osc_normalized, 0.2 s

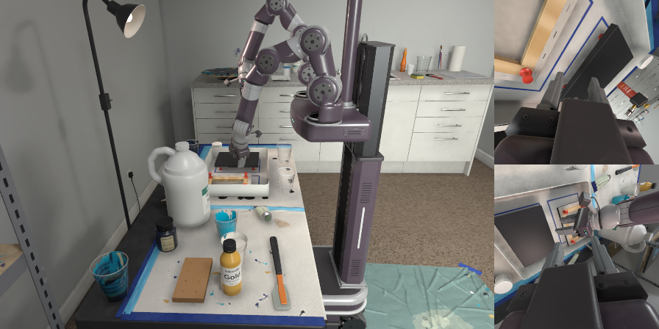R 343 -102 293, 1 60 -80, 1 80 60, 50. L 375 -23 81, 11 -53 -84, 39 -75 53, 47. Base. Camera 284 1309 648, 4 -91 -41, -100 -3 -2

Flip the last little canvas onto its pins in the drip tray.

[0.000, 0.000, 0.000, 0.000, 0.000, 0.000, -0.07, -0.032, 0.098, -0.002, 0.122, 0.106, 0.284, 0.01, 0.000, 0.000, 0.000]
